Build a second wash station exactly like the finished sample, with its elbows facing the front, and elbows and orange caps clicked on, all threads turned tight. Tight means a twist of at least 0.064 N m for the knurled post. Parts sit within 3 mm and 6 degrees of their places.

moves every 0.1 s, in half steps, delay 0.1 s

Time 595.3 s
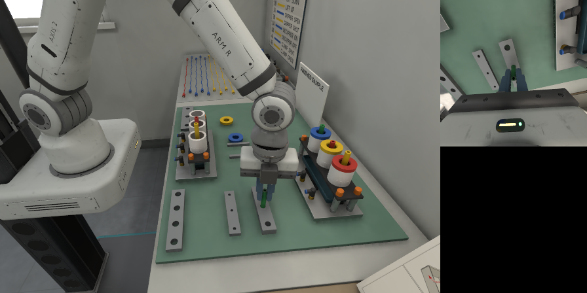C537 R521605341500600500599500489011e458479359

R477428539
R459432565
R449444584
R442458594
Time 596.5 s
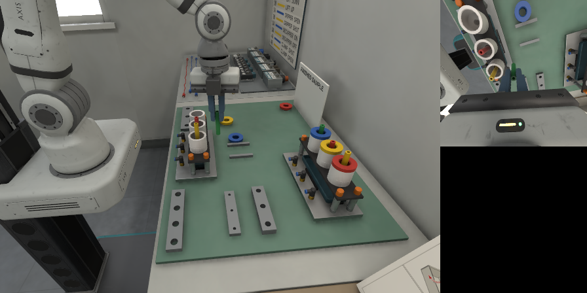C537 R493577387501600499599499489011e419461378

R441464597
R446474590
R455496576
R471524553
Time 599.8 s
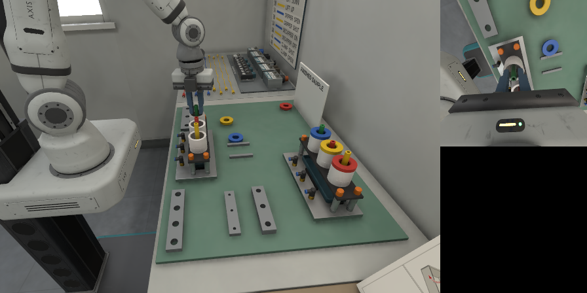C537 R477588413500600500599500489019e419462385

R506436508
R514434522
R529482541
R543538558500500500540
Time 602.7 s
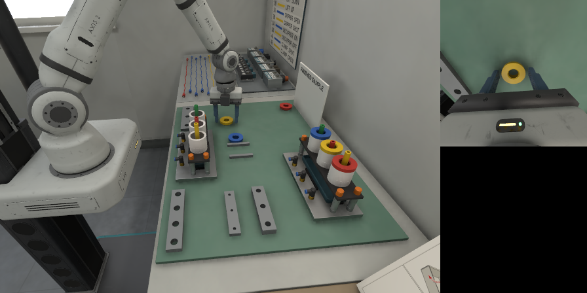C537 R501616445500600500599500489059e454483412

hold
hold
hold
R498498501500500500494
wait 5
R499480496
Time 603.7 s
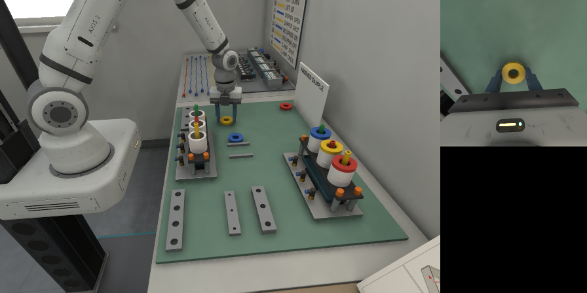C537 R501615446500600500599500489049e454483412

R495458491
R488434471
R477424452
R471418437
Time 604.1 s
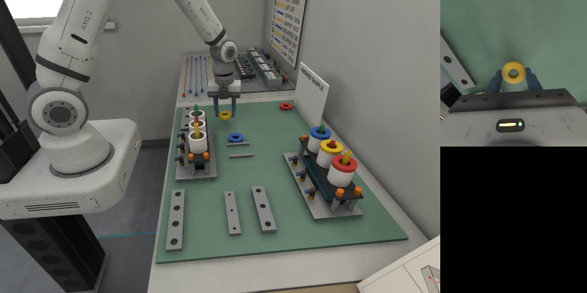C537 R499606442501600500599499489049e449478409

R467420432
R466422430
R467422429
R467422429
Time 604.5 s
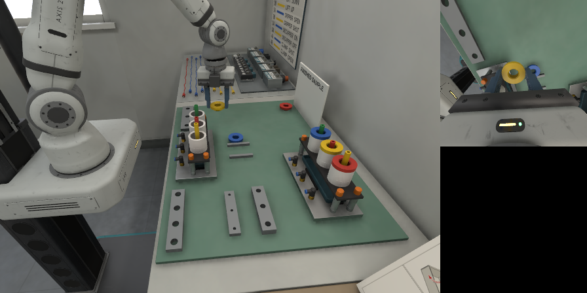C537 R493590428501600500599499489049e435468396

R467426429
R464442422
R461460414
R458480411
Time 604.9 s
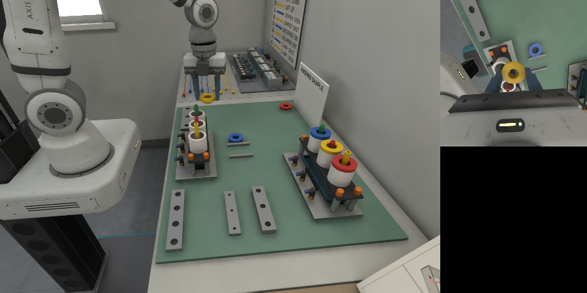C537 R486577413501600500599499489049e419461384

R461496418
R474522444
R488544471
R497550490
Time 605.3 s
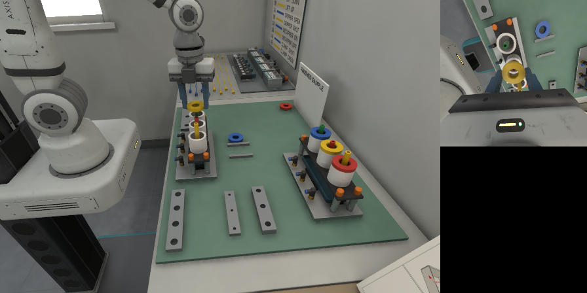C537 R479578399501600500599499489049e409460379

R500540497
R500520500
hold
R500500500
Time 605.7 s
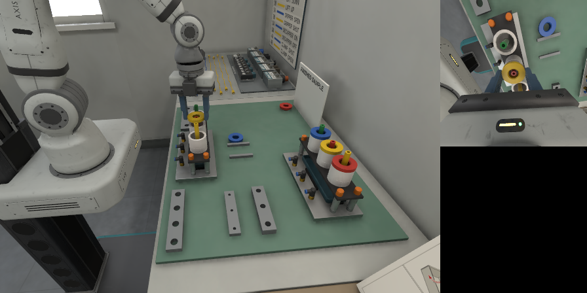C537 R479584398500600500599500489049e414460380

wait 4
R500502500
R500506497
R499510496
R500512497
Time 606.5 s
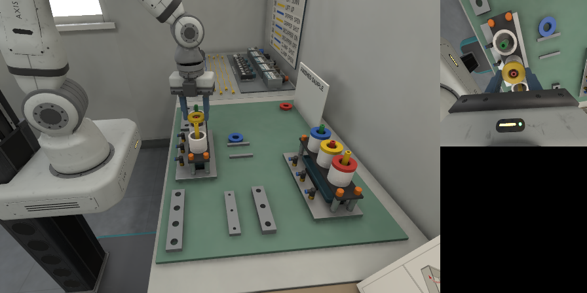C537 R479585398501600500599499489049e415460380

R500512500
R500512500
R500510500
R500508500
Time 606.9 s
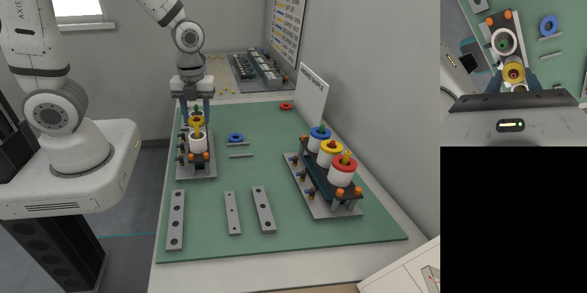C537 R479587398500600500599500489049e417461380

R500506500
hold
hold
R500500500
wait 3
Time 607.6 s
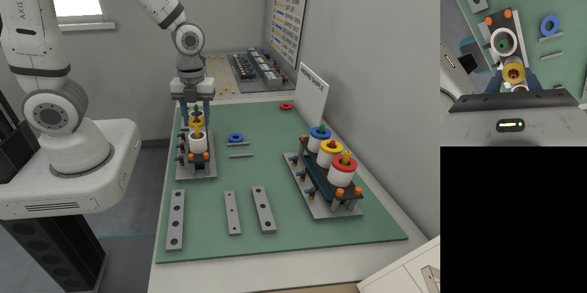C537 R479588398500600500599499489049e418461381

R500500500500500500510
R500500500500500500508
hold
hold
R500496500
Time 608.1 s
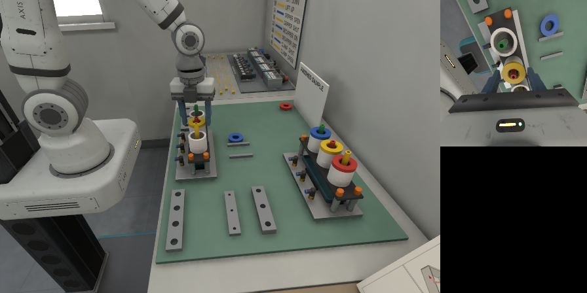C537 R479589398500600500599500489057e418461381

R500482500
R501462502
R511442507
R525436516500498500500
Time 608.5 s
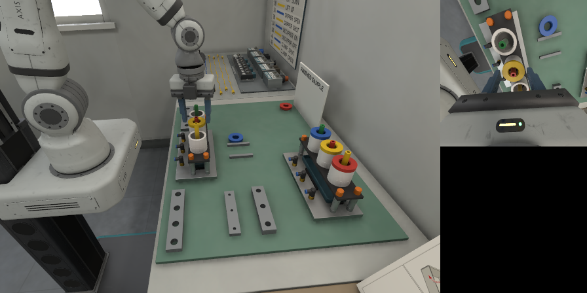C537 R479585398501600500599499489057e415460380

R549472530501492502500
R568518541501488502511
R577556546500488500500
R570566544500488500500
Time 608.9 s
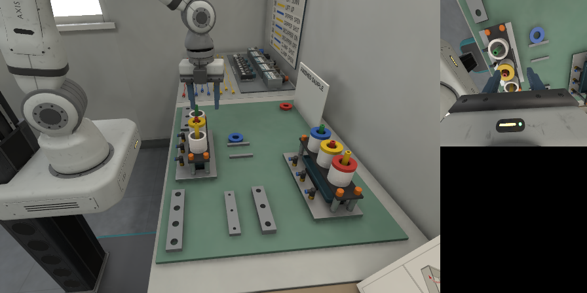C537 R488579403500600500600500493057e419461382

R561574539500488500500
R556582535502488499500
R552584530500488497500
R545576528500490497500
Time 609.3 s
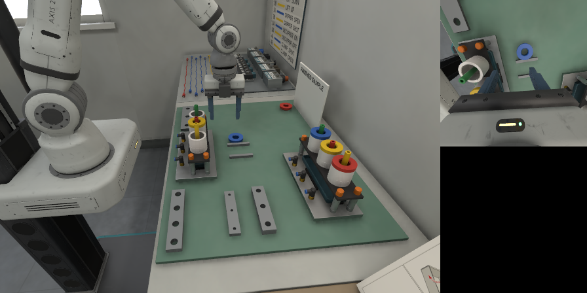C537 R501594411500600500600500502068e439468389

R534558521500492500500
R524538514500494500500
R511516507
R502504503
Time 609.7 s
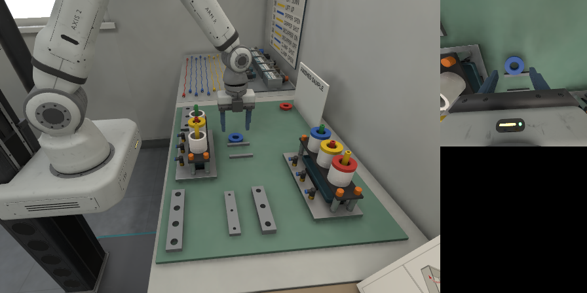C537 R508607416500600500600500508068e452476395

hold
R499500498
hold
hold
hold
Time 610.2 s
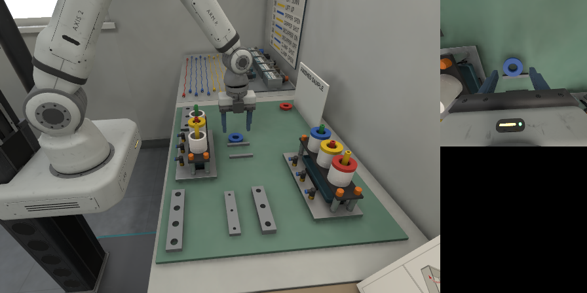C537 R509607416500600500600500508068e453476395

R497518500
R496536498
R497544500
R500536500
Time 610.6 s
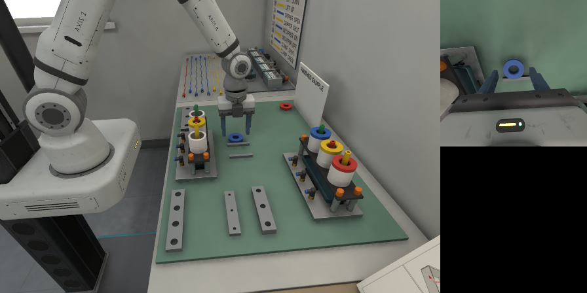C537 R508612416500600500600500508068e455478396

R500520500
hold
R500500500
R500500500502500499476
hold
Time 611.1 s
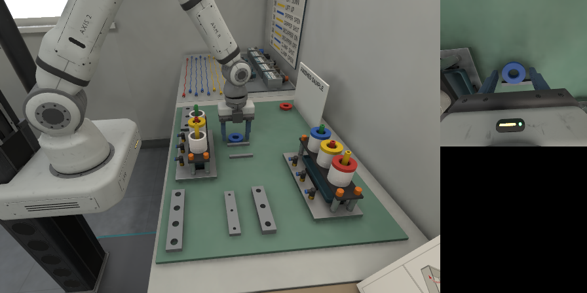C537 R508616416500600500600500508068e458480397

R500500500500500500500
hold
hold
hold
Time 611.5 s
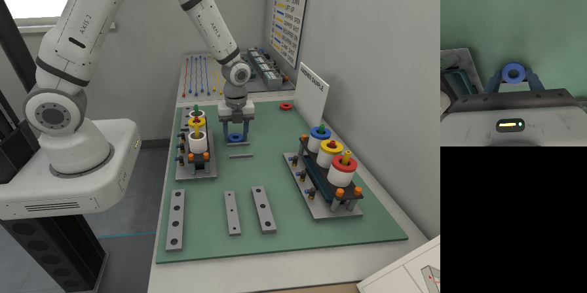C537 R508616416500600500600500508049e458480397

hold
hold
R497478500500500500496
R494456499
R482428499
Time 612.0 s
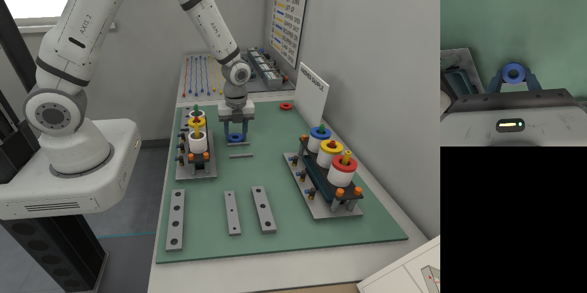C537 R508615416500600500600500508047e457480397

R465414497
R451404495
R442406494
R441408496
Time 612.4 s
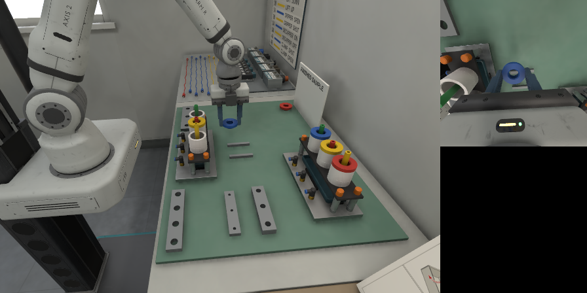C537 R502598416501600500600499508047e443470392

R439412494
R434416493
R427428494
R429456494
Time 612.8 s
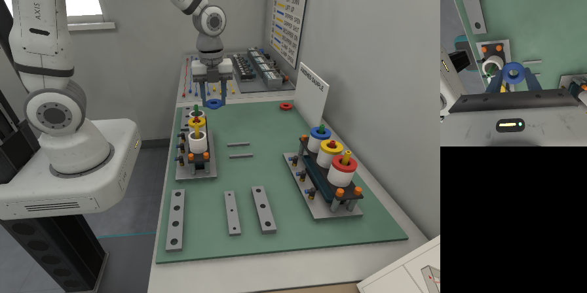C537 R490580414501600500600499508047e423462385

R441490496
R465526497
R487548500
R498552501
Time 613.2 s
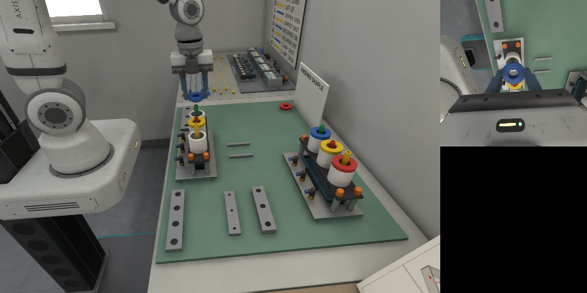C537 R478576413501600500600499508047e411460381

R500540500
R499522498
hold
hold
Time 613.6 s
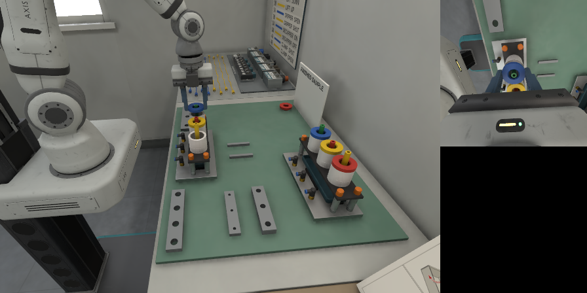C537 R477585413500600500600500508047e417461384

hold
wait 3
R501502502
R501506502
R500510500
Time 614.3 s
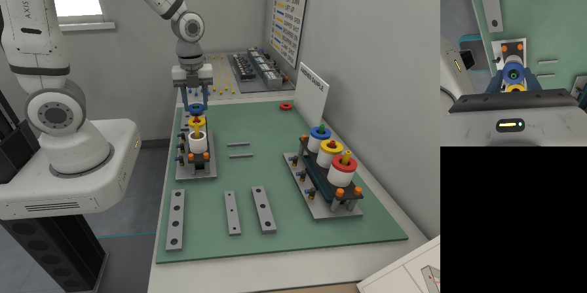C537 R478585414500600500600500508047e417461384

R500512500
R500512500
R500512500
R499510498
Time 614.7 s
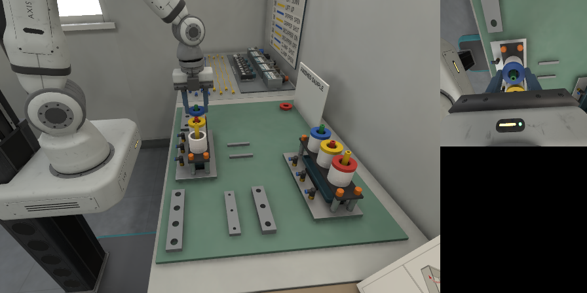C537 R478588414500600500600500508047e419461385

R499508498
R500504500
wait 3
R500500500
hold
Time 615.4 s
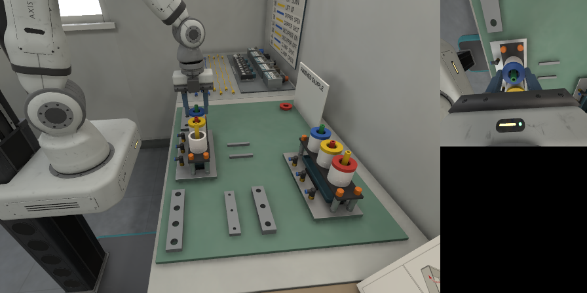C537 R478588414500600500600500508047e420462385

hold
hold
R500500500500500500510
R500500500500500500508
hold
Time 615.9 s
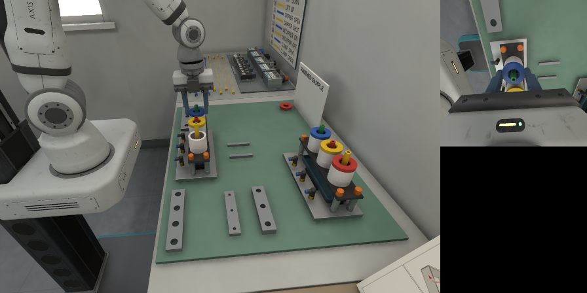C537 R478588414500600500600500508050e420462385

hold
R500494500
R500476500
R501452502
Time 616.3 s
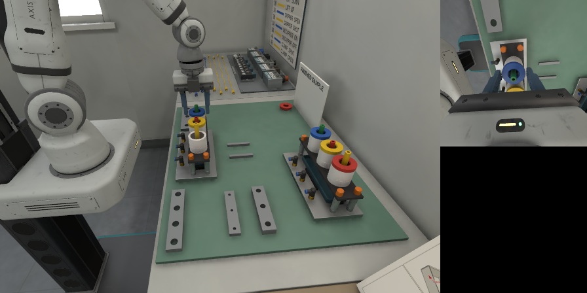C537 R478588414500600500600500508055e420462385

R504422505
R518416514503504500500
R547454534504516499500
R576502552506526501512
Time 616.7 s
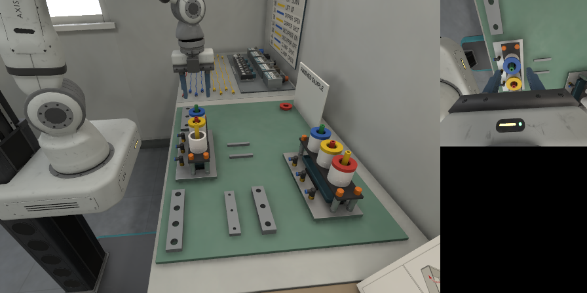C537 R480573415501600501600499506055e412460382

R592532562507530502500
R591538561508532501500
R588538561509532498500
R588538563508532497500
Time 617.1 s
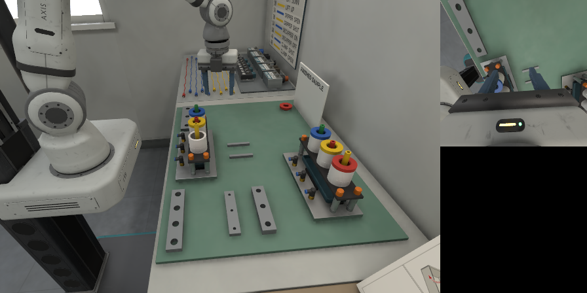C537 R497579427501600506599500485067e428464389

R591540564508530497500
R591540561508530497500
R591538561508532497500
R591538561508532497500
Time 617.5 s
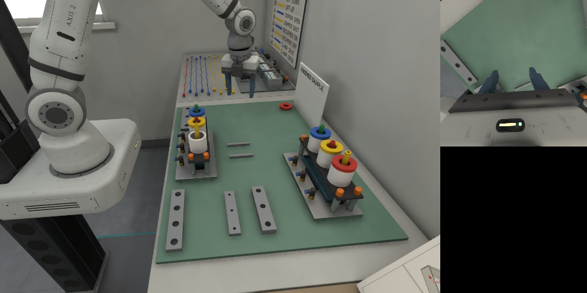C537 R516587440504599510593500464067e444472398

R589538562506532495500
R591540561506530495500
R591540561508530494500
R591540561508532494500
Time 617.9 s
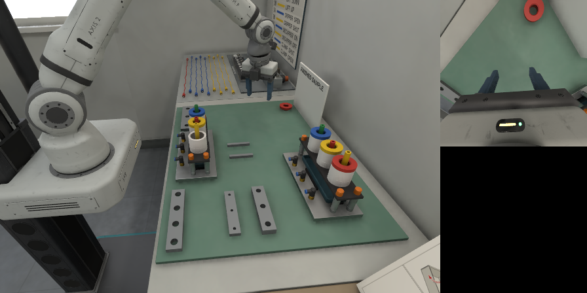C537 R534595452508599513583500445067e458484406

R591538561505532493500
R591538561505532493500
R590536559505530493500
R581532551505526493500
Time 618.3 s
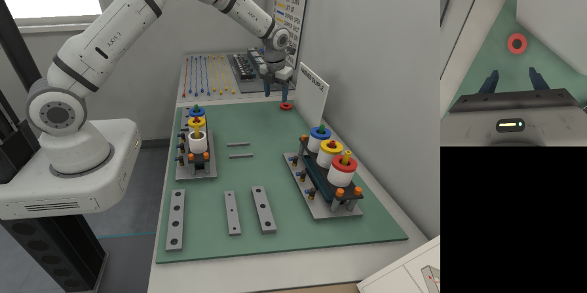C537 R552603464515598514569500428067e470499414

R561524539505520493500
R537516524503514495500
R517506512
hold
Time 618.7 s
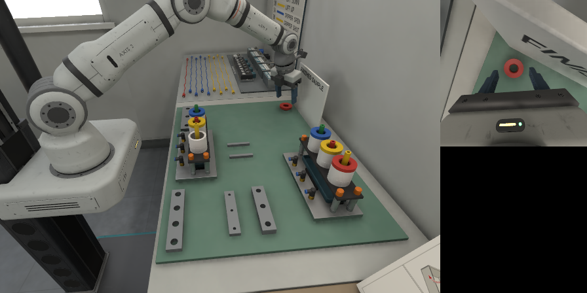C537 R563607471520597514559500419067e477512419

hold
hold
hold
R502518499
R500536500
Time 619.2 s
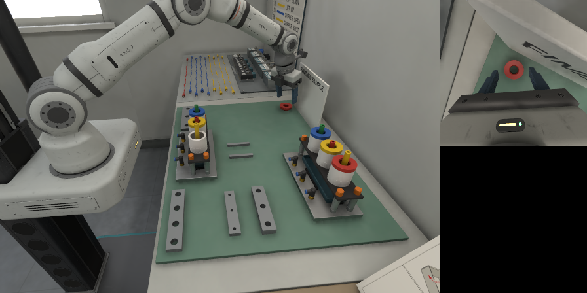C537 R563607472520597514559500419067e477513420

R500544500
R501536502
R500520500
R500508500
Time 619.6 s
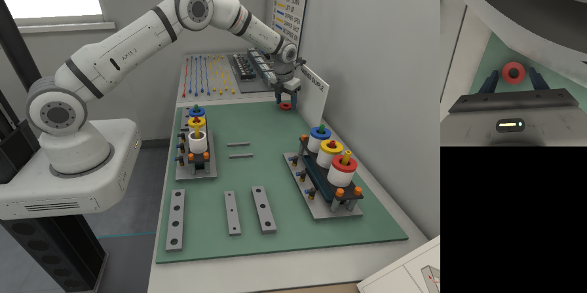C537 R563615472520597514559500419067e479517421

hold
R500498500501500502477
hold
hold
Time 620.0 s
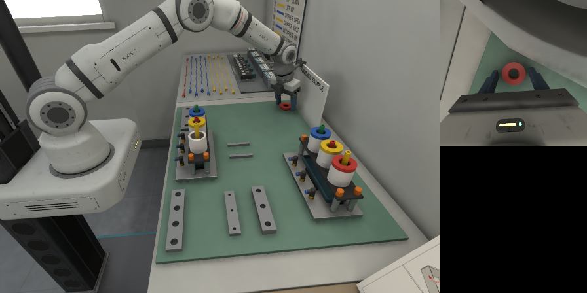C537 R563615472520597515559500419067e479517421

hold
hold
hold
hold
R499500498499500498493
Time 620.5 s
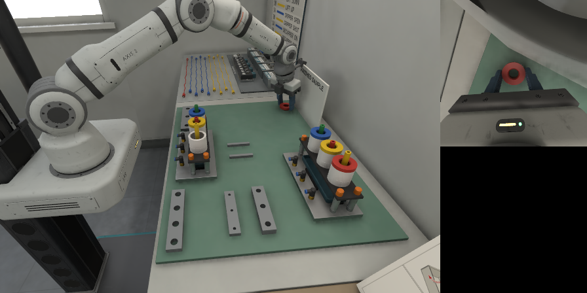C537 R563615472519597515559501419050e480518421

R499500498499500498504
hold
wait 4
R500476500
R500448500
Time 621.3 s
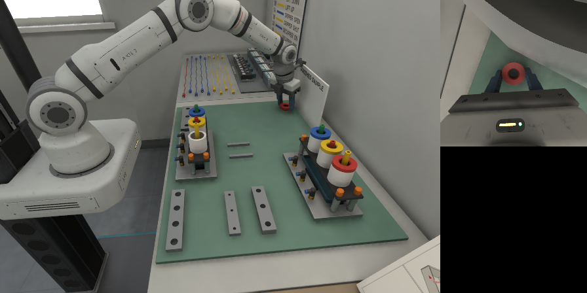C537 R563615472520597514559500419050e479517421

R500410500
R495394497
R477398477501494502500
R455418452500490503500
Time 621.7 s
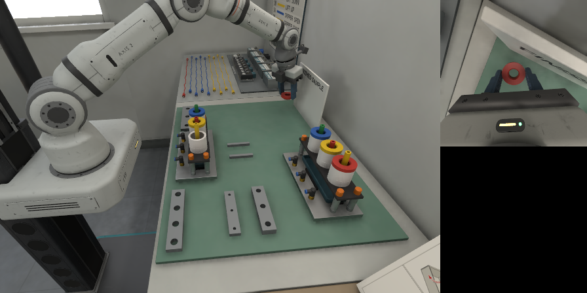C537 R563600472520597514559500419050e476510419

R434444429498486501500
R424464420500482500500
R419476413500482500500
R418476412498482501500
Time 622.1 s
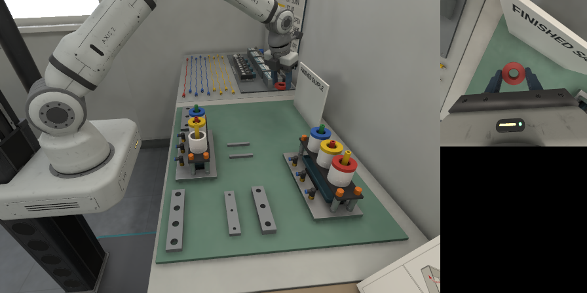C537 R552588459519597516566500425050e466492410

R417476413498482501500
R417476413498482501500
R420478411500482500500
R419476413500482500500
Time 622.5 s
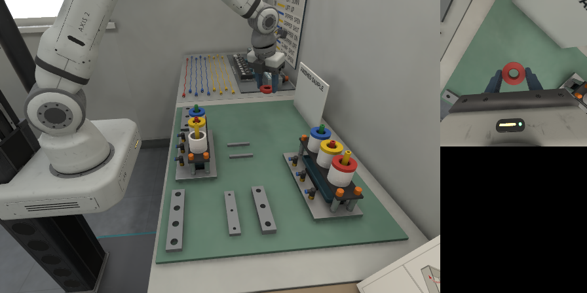C537 R535583442516597518575500434050e452477398

R419476413498482501500
R419476413498482501500
R419476413498482501500
R419476413498482501500
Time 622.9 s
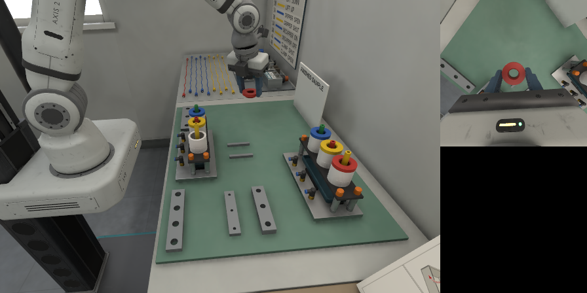C537 R519578424514597520583499444050e438467388

R419476413498482501500
R419476413498482501500
R421476412500482500500
R421476412500482500500
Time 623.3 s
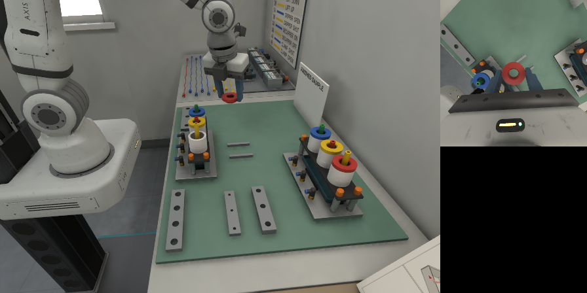C537 R502573406512597521589499455050e421462380

R421476412498482501500
R422482416498482501500
R440504433498488501500
R459532454498494501500
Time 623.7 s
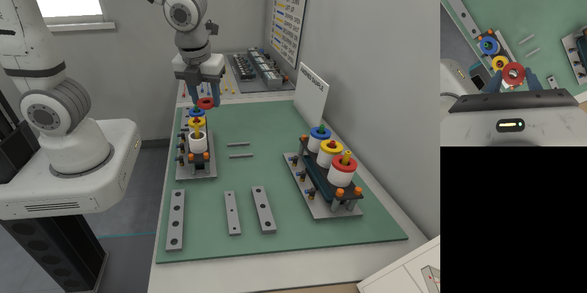C537 R486569389509597523594499466050e403459376

R483554475
R495564491
R502558499
R500546500
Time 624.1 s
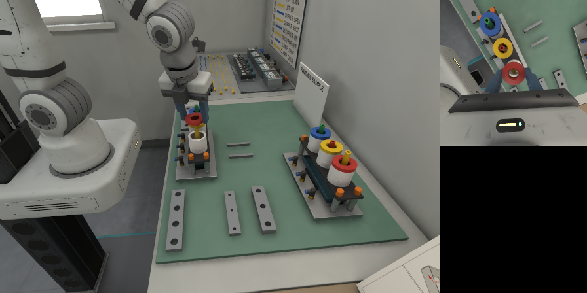C537 R480578382508597523595499469050e406459375

R500524500500500500500
hold
R500500500
hold
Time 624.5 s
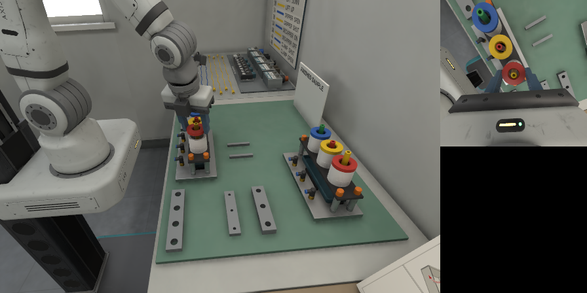C537 R480584382508597522595500469050e411460375

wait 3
R500502500
R500506500
R501510502
R501512502
R500512500
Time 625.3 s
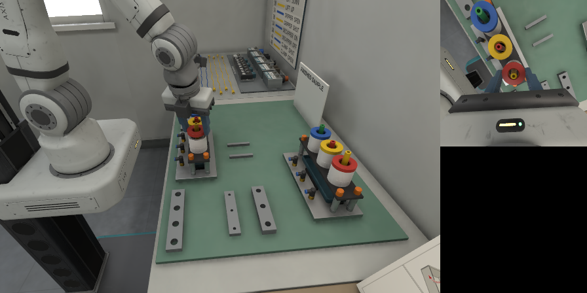C537 R480586383508597522595500469050e412460375

R500512500
R500510500
R500508500
hold
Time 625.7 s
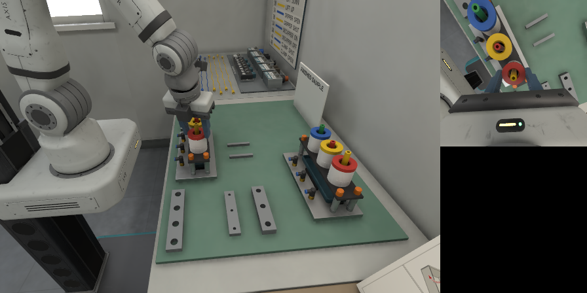C537 R480588383508597522595500469050e415460375

hold
R500502500500500500510
R500502500500500500508
hold
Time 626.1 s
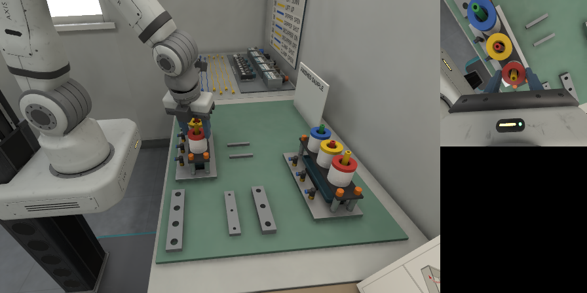C537 R480588383507597523595500469057e415460375

hold
R500496500
R500478500
R499452498
